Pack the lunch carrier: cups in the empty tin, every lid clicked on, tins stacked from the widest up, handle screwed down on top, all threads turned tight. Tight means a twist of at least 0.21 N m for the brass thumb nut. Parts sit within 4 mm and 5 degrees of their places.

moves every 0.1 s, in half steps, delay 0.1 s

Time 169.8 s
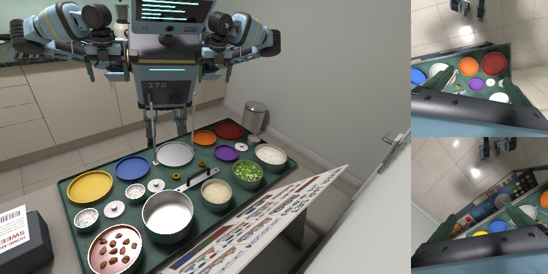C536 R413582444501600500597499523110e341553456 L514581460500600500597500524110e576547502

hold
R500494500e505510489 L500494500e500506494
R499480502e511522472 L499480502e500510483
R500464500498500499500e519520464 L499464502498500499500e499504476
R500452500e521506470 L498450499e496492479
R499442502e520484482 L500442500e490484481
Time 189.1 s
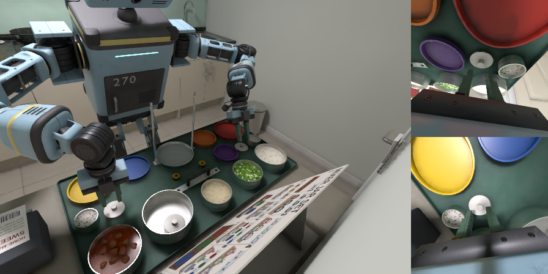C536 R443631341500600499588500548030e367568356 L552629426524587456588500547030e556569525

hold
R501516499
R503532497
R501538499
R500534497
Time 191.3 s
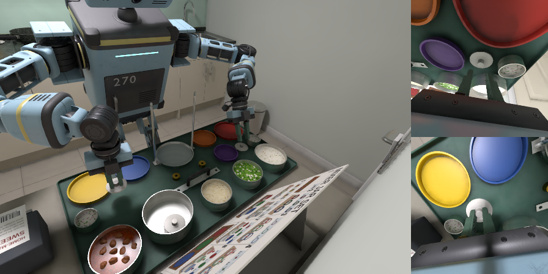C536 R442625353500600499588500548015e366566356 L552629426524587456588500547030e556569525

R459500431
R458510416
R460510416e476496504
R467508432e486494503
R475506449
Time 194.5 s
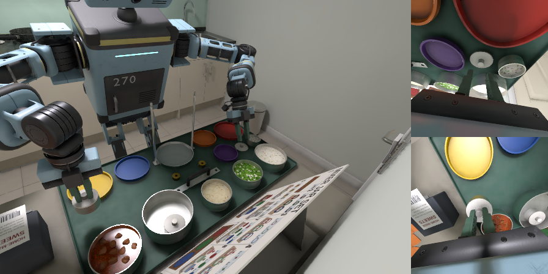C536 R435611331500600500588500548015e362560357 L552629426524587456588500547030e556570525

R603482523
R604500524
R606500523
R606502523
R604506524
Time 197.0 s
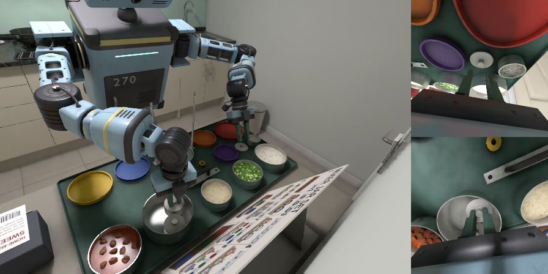C536 R487632343500600501588499548015e414569367 L552629426524587456588500547030e556569525

hold
hold
hold
R501500501500500500510
R501500501500500500504
hold
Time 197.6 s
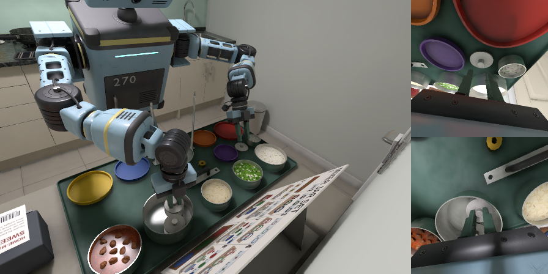C536 R487633343500600501588499548023e415570367 L552629426524587456588500547030e556569525

hold
hold
hold
R500480500
R500460500
R500456500
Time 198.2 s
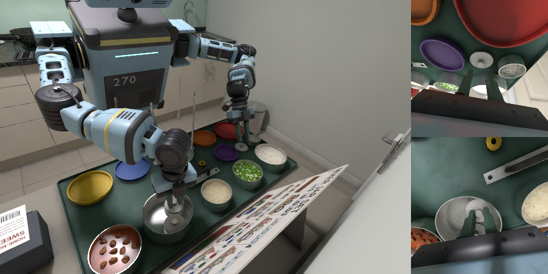C536 R487631344500600501588499548019e415569367 L552629426524587456588500547030e556570525

R497464500499502501500
R490470496494508497500
R480472491489514494500
R469480485486522494500
R465488484485526493500
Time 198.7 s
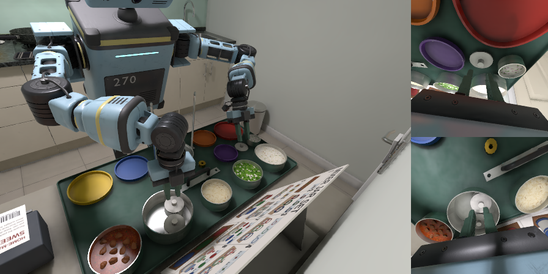C536 R485622343502600496590500543019e410564364 L552629426524587456588500547030e556569525

R465494484482526493500
R465496484480526494500
R464496482480528497500e461486488
R461498482480528497500e465486490
R461500482480526497500
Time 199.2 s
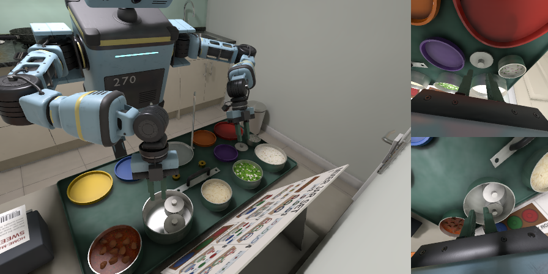C536 R476619338504598478598500519019e397562359 L552629426524587456588500547030e556569525

R465504484482526498500
R471512487486522500500
R479518493490514501500
R490514496494506500500
hold
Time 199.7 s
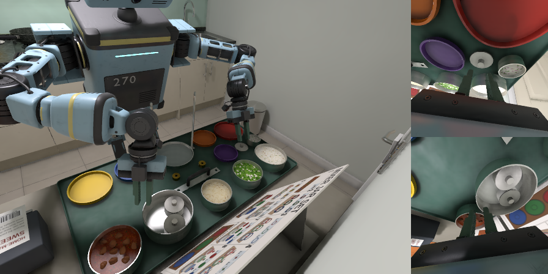C536 R467621334499593464600500498019e391561358 L552629426524587456588500547030e556569525

hold
hold
R499516499
R499530499
R499542499
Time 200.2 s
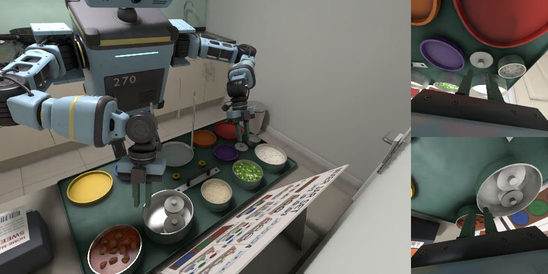C536 R467624334499593463600500498019e391562358 L552629426524587456588500547030e556569525

R500542500
R500530500
R500510500
R500502500
R500500500500500500482
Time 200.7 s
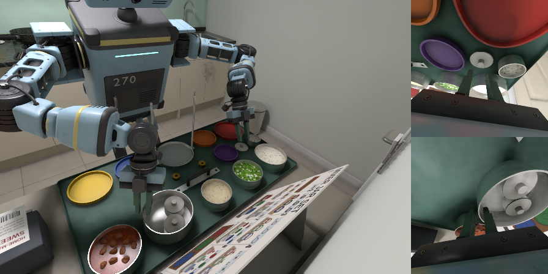C536 R467631334499593463600500498019e391566358 L552629426524587456588500547030e556569525

R500500500
hold
hold
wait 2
R500466500
R501430501
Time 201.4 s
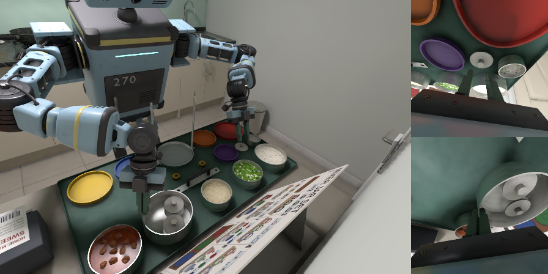C536 R467631334499593463600500498003e391566358 L552629426524587456588500547030e556569525

R501402510
R498398524500502500500
R498398538
R498406552
R498410561
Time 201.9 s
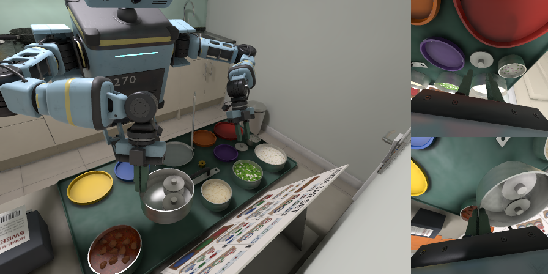C536 R466608339498593463600501497004e390555358 L552629426524587456588500547030e556569525

R496412565
R496412565e507448510
R496412565e503434514
R497412566e505416523
R497414566e504410530 Le500500500
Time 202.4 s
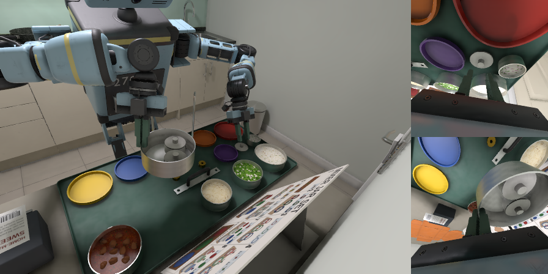C536 R465585356498593463600501497004e391541360 L552629426524587456588500547030e556570525

R496412565499500499500e502408537
R496414565e499410542
R496416568e502418545
R497424572e509438541
R497438583e514452537
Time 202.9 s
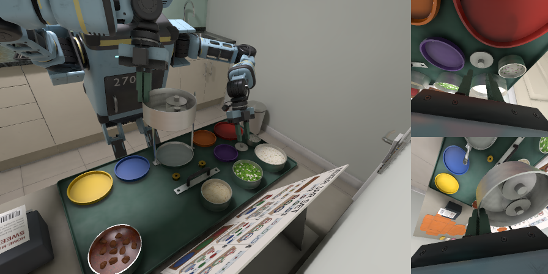C536 R464562374498593462600501498004e392518370 L552629426524587456588500547030e556569525

R496458590e519462534
R494476586e519472529
R496492573e518480524
R496498562
R498502552
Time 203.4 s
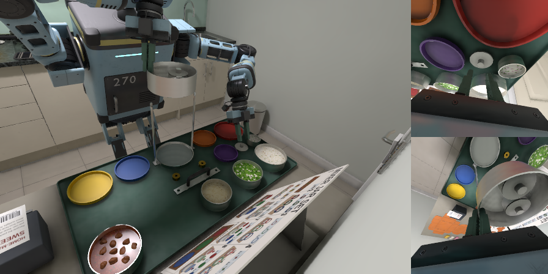C536 R463552396499593462600501498004e397508379 L552629426524587456588500547030e556570525

R498522541
R498548527
R498578513
R500596503e517532480
R500604500e522536482
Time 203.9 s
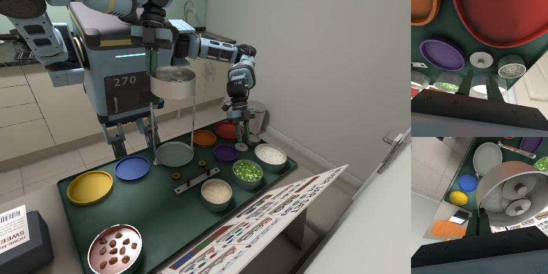C536 R463562405499593462600500498004e402509380 L552629426524587456588500547030e556570525

R499606501e524540482
R499606501e526542483
R501604501501500499500e530544488
R501604501e531560481
R499604501
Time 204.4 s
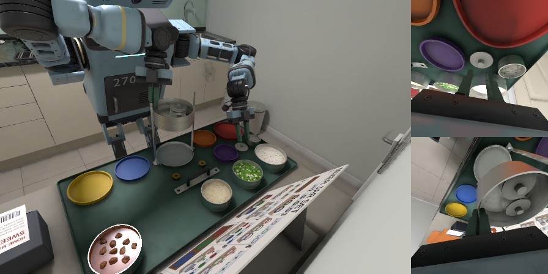C536 R463591405498593462600501497004e409520376 L552629426524587456588500547030e556570525

R499604501
R499602501
R501584501
R501562501
R501532501
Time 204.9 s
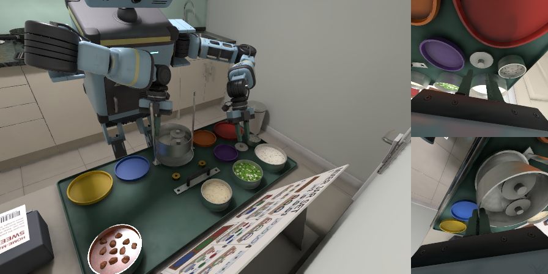C536 R463618405498593462600501497004e417537373 L552629426524587456588500547030e556569525

hold
R500498500
hold
R500500500
R503510503501500496500
R504522504502500493500
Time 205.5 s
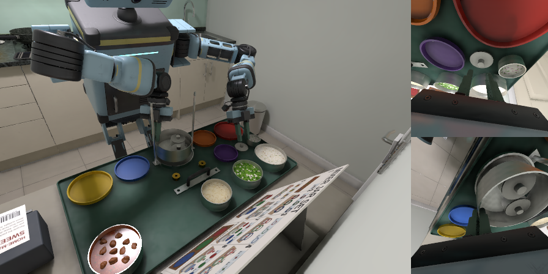C536 R463623405498593462600501497004e419540372 L552629426524587456588500547030e556569525

R504526504
R503526503
R503522500500500497500
R500516500
hold
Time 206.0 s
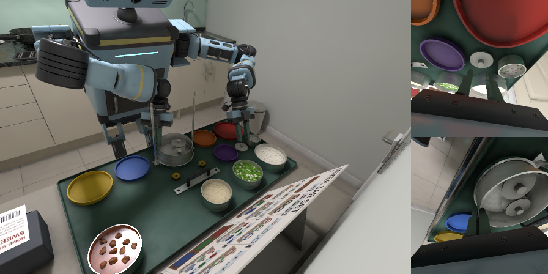C536 R464630406501593463600498497004e420545372 L552629426524587456588500547030e556569525

R499508501
hold
hold
L499516499
L497534500
L499540501
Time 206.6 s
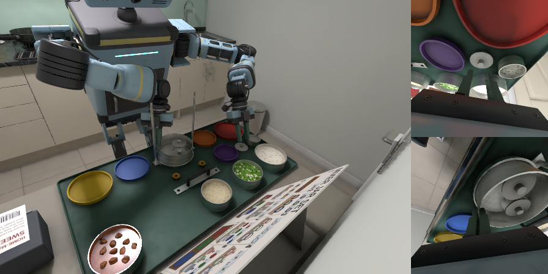C536 R464630406502593463600497497004e420545372 L552630426524587456588500548030e556570525

L500532500
L500520500
L500510500
hold
hold
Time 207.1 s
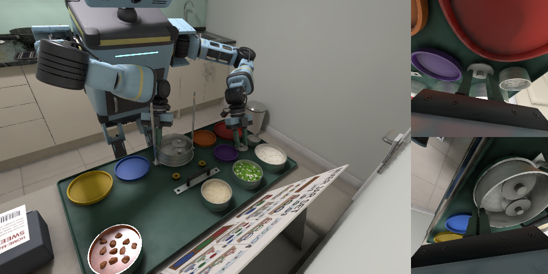C536 R464630406502593463600497497004e420545372 L551637426524587456588500548030e555573524

R499508501501500501515 L500500500500500500470
hold
hold
hold
hold
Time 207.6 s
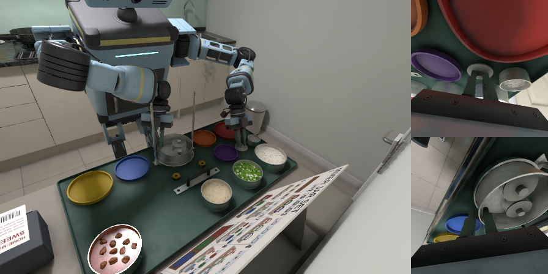C536 R464631406501593463600498497019e421545372 L551637426524587456588500548014e555573524

hold
R500484500e499480504 L501472499
R500470500e493472501 L503444500500502500500
R500466500 L513424507500508500500
R494472503 L524426516500514500500
R474474514503504500500 L536442523500522500500
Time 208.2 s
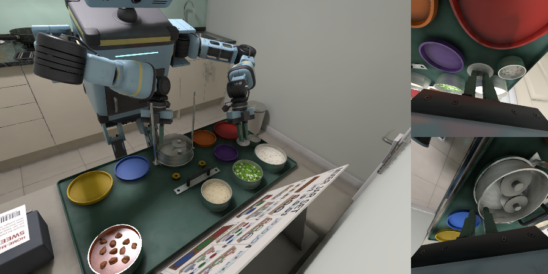C536 R464626406501593463600498497019e419541372 L552628426523587456589500545014e555569526

R447480526508508500500 L543470530500530500500
R420492530511510500500 L545492532500532500500
R402506522514512500500 L543506530500530500500
R403512488516514499500 L534520523500522500500
R410512453516516499500e374508447 L522526515499514499500
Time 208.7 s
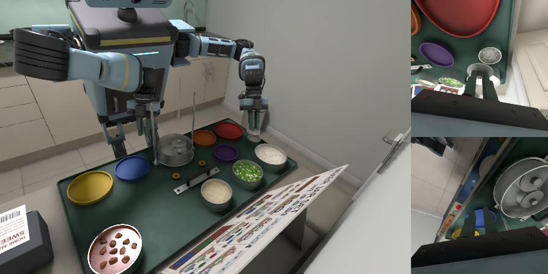C536 R448622412499596470599498490019e411540368 L563620434510587451598500521014e554565538

R421512429516514499500e349508454 L511520506
R428510420516512499500e335512467
R429510418514512500500e333522483
R431506417513514499500e339518503 L500496500500500500500
R431512417513514499500 Le501498496
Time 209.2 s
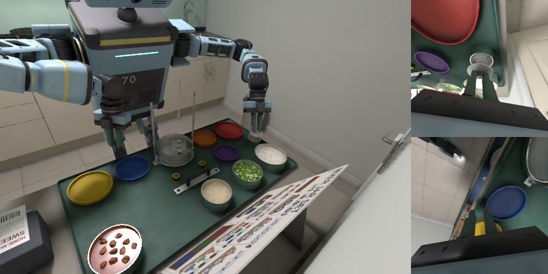C536 R426625394498599485597498478019e371543358 L566624436508586450599500515014e553566540

R434510417513512496500
R435508415513512496500e369542540
R436514420511512497500e389550543
R449522435509510497500
R465526456504506499500 L501496499
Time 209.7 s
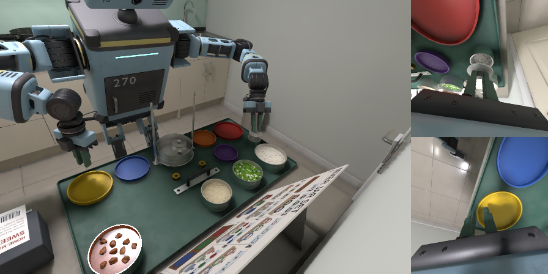C536 R408628372500600498594499466019e334554366 L566624436507587451599500515014e553566540

R483524480
hold
R500500500500500500500
R500500500
hold
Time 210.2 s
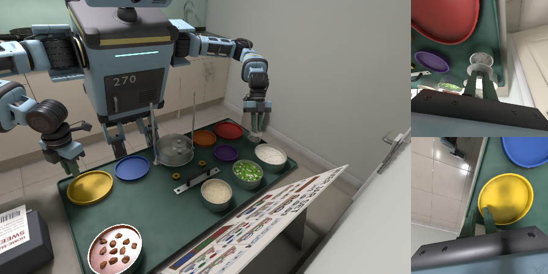C536 R403632366500600500593500464019e329556369 L566624436507586450599500515014e553565540

L500502500
L500512500
L499522501
L499526501
L499522501
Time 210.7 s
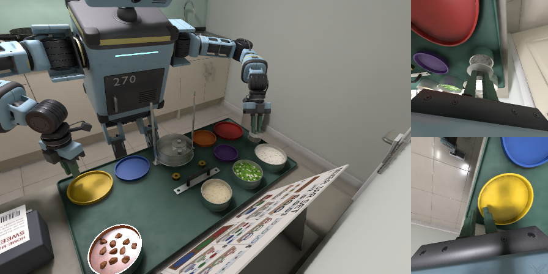C536 R403632366500600500593500464019e329556369 L566626436507586450599500515014e553566540

L500520500
L500518500
L500516500
L500512500
L499514501
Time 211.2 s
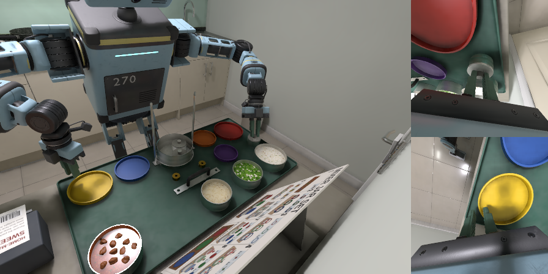C536 R403632366501600500593500464019e329556369 L566631436508586450599500515014e553567539

L499518501
L499524501
L499526501
L499526501
hold
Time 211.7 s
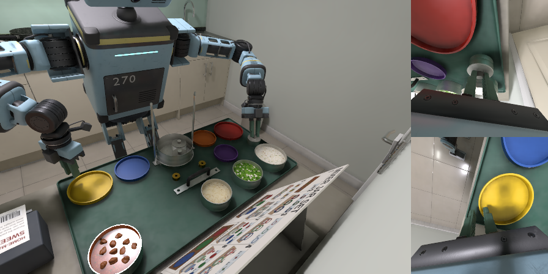C536 R403632366501600500593499464019e329556369 L566631436508586449599500515014e553568539

hold
L500510500
L500490500
L500458500
L497424497
L487404496
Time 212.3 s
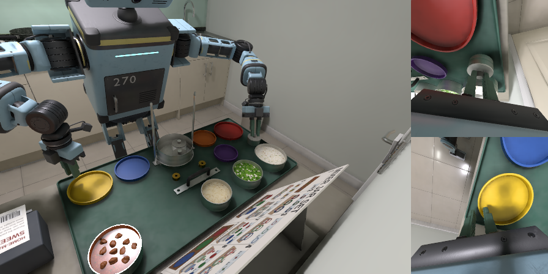C536 R403632366500600500593500464019e329556369 L566628436507587450599500515014e553567540

L478398491
L461402485e504470490
L445410481
L438412479
L437412478
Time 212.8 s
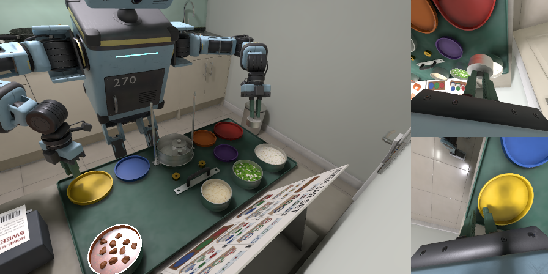C536 R403632366500600500593500464019e328557369 L558603434508587451599500515014e554560538

L435416476
L437416475
L435414476e505462453
L435414476e502456451
L433416476e498450443
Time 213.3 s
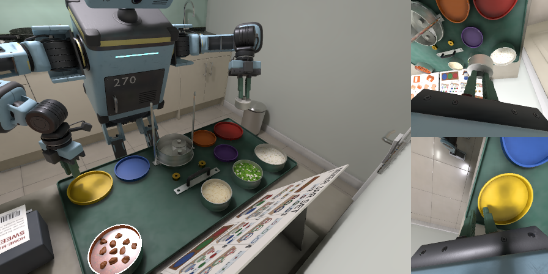C536 R403632366500600500593500464019e328557369 L540579428508587450599500515014e555552528

L430422473
L423432472
L414444469
L404462467
L400478466e476456423
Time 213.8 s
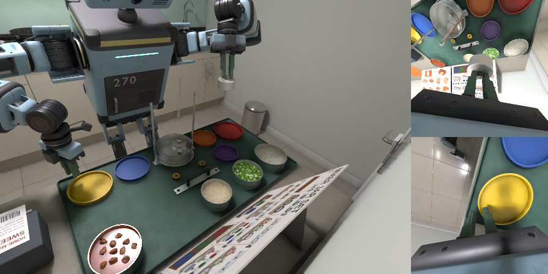C536 R403632366500600500593500464019e328557369 L520560421508587451599500515014e554539510

L397490466e472458425
L397496466e465462420
L396502464e459466417
L396500464e453466420
L400510466e449472421
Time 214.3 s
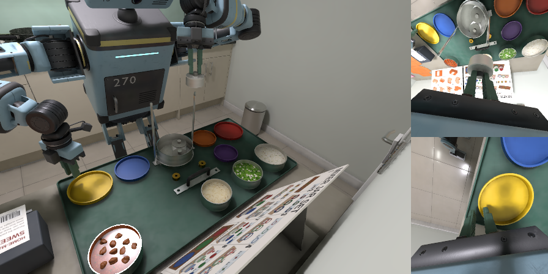C536 R403632366500600500593500464019e328557369 L492557412508587451599500515014e545528488

L409530469e452486427
L432560479e467506443
L462592489e489530460
L485602495
L496610501
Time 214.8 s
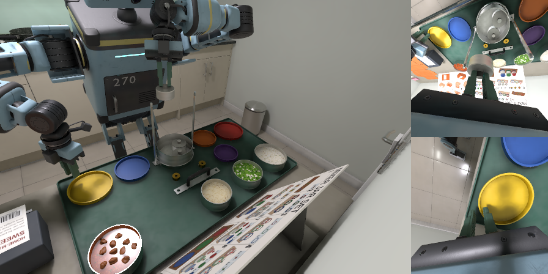C536 R403632366501600500593499464019e328557369 L472569405508587451599499515014e535527471

L500610503
L500610503
L500608503e506558483
L499604501e505556485
L499588501500502500500e502548487
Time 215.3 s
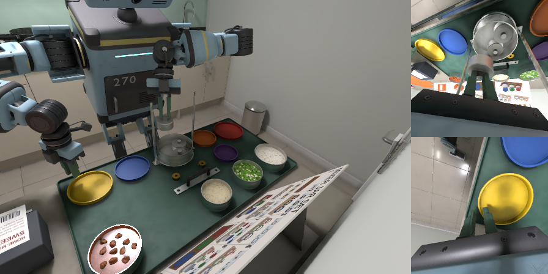C536 R403632366501600500593500464019e328557369 L471599405508586450599500515014e537543466

L499566501
L501536501
hold
hold
hold
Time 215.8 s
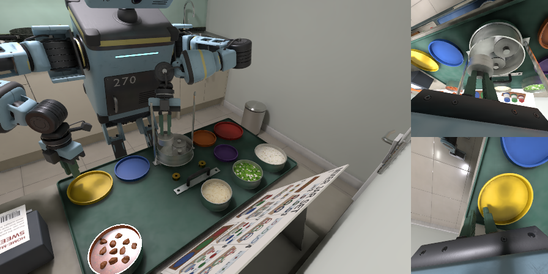C536 R403632366501600500593499464019e328557369 L471613405507586450599500515014e537552464

L497508500
L494516500
L497524500
L500524500
L500528500
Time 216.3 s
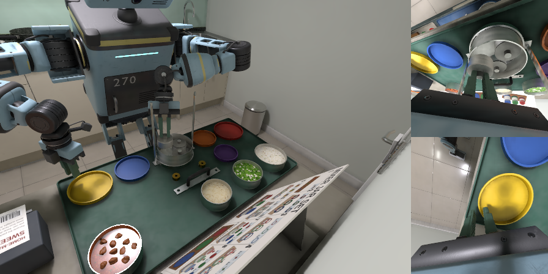C536 R403632366501600500593500464019e328557369 L471617405508586450599500515014e536554463

L500530500
L499534501e496516496
L499536501
L500532500
L500526503
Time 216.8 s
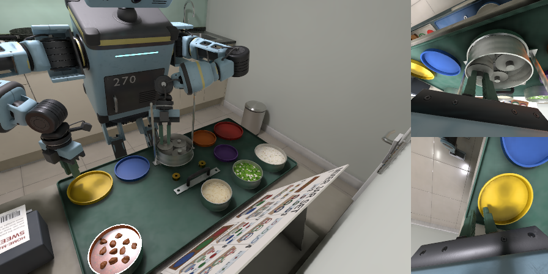C536 R403632366500600500593500464019e329556369 L471626405508586450599500515014e536559462

L500516500
L500510500
hold
hold
L500502500503500500510
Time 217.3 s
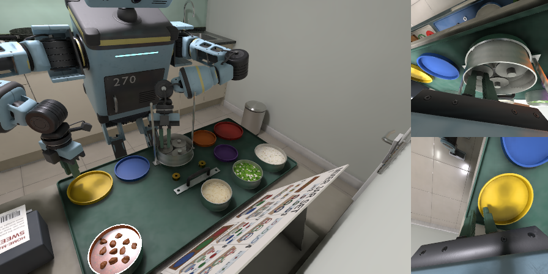C536 R403632366501600500593500464019e329556369 L471629405508586450599500515014e536562462

L500502500503500500505
hold
hold
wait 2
L500480500
L500460500
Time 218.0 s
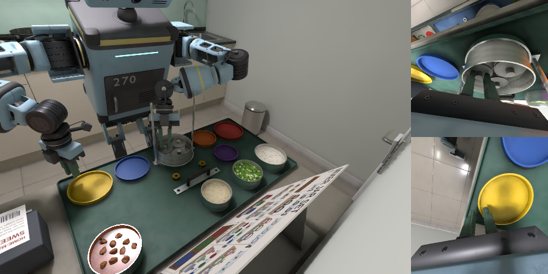C536 R403632366500600500593500464019e329556369 L471629405508587451599500515019e536562461

L500454500
L499458499e501468501
L500446497e500460503
L500428497e503454509
L501410499e503442514
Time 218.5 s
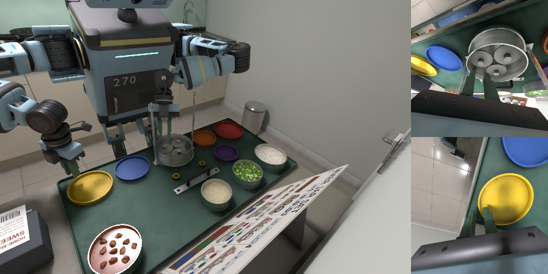C536 R403632366500600500593500464019e328557369 L471617405507587451599500514019e536554462

L500400500e497436514
L501394499e498436518
L500394497e494440517
L500394497499500499500e494446517
L503396500e493446518
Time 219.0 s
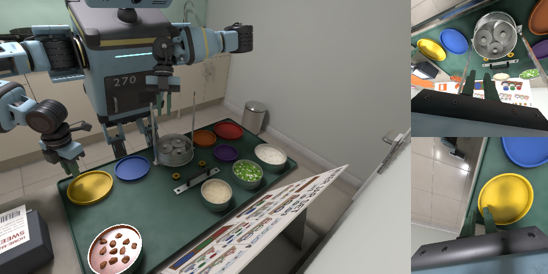C536 R403632366500600500593500464019e328557369 L471591405507587451599500514019e536538467

Re501494499 L508396506500500500500e497448525
L518408516504502501500e506460535
L540442542510506502500
L561472563516510502500
L575496575518510502500
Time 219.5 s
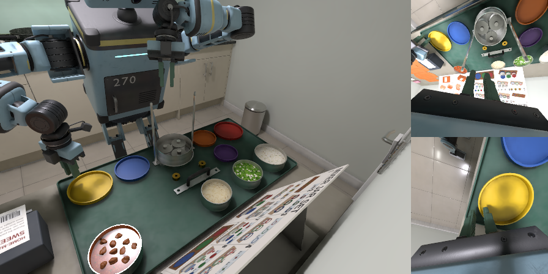C536 R403632366501600500593499464019e329556369 L475566409506588453599499512019e538527476

L577502576518510502500
L574510579518512502500
L572520578520512500500e538530588
L569538572520512500500
L564554566518512499500
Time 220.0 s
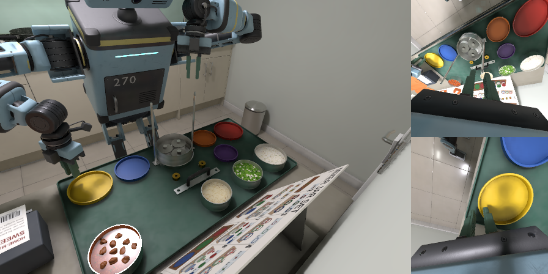C536 R403632366501600500593499464019e329556369 L495567430501595468600500501019e550535498

L554574556517510500500
L544584549516510499500
L537592542516510499500
L535594539514508497500
L535594539513508499500e503538544
